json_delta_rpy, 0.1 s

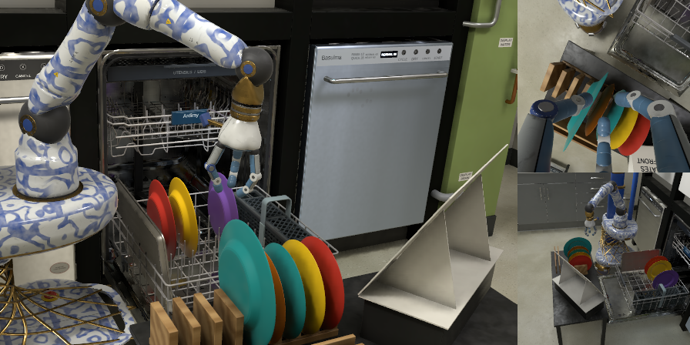R 357 -365 741, -12 5 -99, 99 -1 -12, 34, tips 0 -25 147, 22 13 147, -22 13 147. Base. Camera -203 -1510 1264, 45 82 -36, 89 -46 6

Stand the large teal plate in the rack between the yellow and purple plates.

{"arm": {"position": {"x": -1.1, "y": -23.8, "z": -0.6}}}
